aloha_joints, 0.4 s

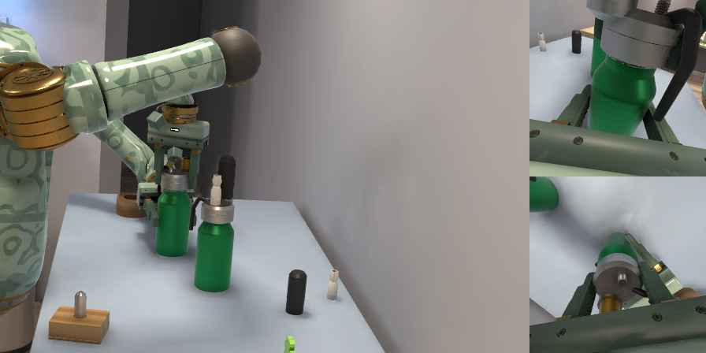R joints 115 14 -109 99 -101 87 -166, 441 -18 1010, 1 0 -100, -65 76 0, 58. L joints 85 25 -117 77 -9 63 -142, 439 -24 931, -32 -93 -19, -94 33 0, 65. Torso joints 329. Base. Camera -435 -1422 1457, 60 76 -25, 80 -60 9
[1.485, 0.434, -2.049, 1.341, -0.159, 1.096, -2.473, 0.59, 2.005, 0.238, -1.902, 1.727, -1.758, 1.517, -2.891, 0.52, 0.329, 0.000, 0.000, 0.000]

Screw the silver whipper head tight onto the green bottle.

[1.479, 0.443, -2.044, 1.354, -0.148, 1.070, -2.469, 0.50, 1.999, 0.239, -1.893, 1.724, -1.768, 1.530, -2.677, 0.43, 0.329, 0.000, 0.000, 0.000]
